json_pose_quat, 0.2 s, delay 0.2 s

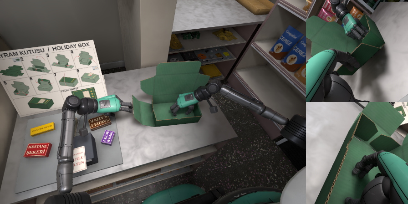R 497 -93 16, 1 0 -100, 25 97 0, 46, tips 15 16 124, 24 77 125, 6 77 125, -10 40 66, -21 39 60. L 545 203 74, 23 -36 -90, 11 93 -34, 70, tips 15 -5 125, 23 -90 126, 6 -92 126, -10 -40 66, -22 -39 59. Base. Camera 148 205 696, 54 -21 -81, -29 -95 5
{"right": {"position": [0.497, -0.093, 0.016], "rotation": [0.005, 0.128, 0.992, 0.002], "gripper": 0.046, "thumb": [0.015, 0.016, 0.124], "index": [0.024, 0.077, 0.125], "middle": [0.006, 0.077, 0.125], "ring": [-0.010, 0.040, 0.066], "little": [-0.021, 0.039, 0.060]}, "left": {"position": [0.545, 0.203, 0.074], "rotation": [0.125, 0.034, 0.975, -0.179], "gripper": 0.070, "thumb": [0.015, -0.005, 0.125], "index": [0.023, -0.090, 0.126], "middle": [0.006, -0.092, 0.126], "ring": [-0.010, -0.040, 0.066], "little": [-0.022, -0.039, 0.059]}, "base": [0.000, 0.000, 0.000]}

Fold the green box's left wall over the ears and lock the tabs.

{"right": {"position": [0.496, -0.095, 0.000], "rotation": [0.002, 0.126, 0.992, 0.001], "gripper": 0.031, "thumb": [0.013, 0.024, 0.124], "index": [0.023, 0.076, 0.126], "middle": [0.007, 0.077, 0.125], "ring": [-0.010, 0.041, 0.065]}, "left": {"position": [0.534, 0.122, 0.090], "rotation": [0.145, 0.005, 0.946, -0.289], "gripper": 0.052, "thumb": [0.015, -0.014, 0.124], "index": [0.023, -0.080, 0.125], "middle": [0.006, -0.081, 0.125], "little": [-0.021, -0.039, 0.059]}}
